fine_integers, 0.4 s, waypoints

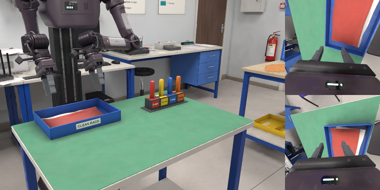R 399 -255 960, 42 1 -91, -91 -1 -42, 60. L 398 -38 960, 42 0 -91, -91 -1 -42, 60. Base. Camera 1405 -557 1264, -76 58 -31, 61 80 1
39924,-25502,95959,-19884,19741,-4274,6038,39813,-3825,96043,-19858,19746,-4365,5985,0,0,0

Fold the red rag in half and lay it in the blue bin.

41078,-25571,97269,-19875,19732,-4304,7038,40984,-3882,97304,-19850,19724,-4374,6985,-3,8,1
